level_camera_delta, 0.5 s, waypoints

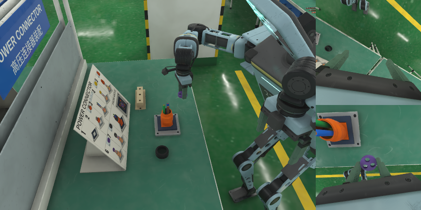R 95 782 970, 1 100 0, -25 0 97, 45. L 293 524 432, 0 100 0, 38 0 -92, 110. Base. Camera 898, -2 66 75, 100 3 0

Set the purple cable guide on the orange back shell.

R455458396500521501490 L500500500 B500500500
